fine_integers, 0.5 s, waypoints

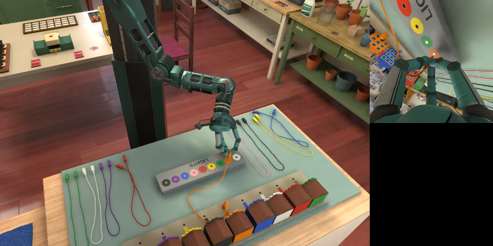R 364 403 923, 49 23 -84, -75 61 -26, 3, tips 0 -14 152, 2 1 150, -12 7 152. Base. Camera 1017 253 1708, -72 -1 -70, -2 100 0
36402,40312,92343,-11833,22870,-264,334,0,-1366,15153,210,121,14971,-1196,691,15157,0,0,0

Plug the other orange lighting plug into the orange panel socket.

36237,40381,91314,-11981,23241,-118,0,0,-502,14757,-203,-328,14668,-190,-213,14467,6,0,-2
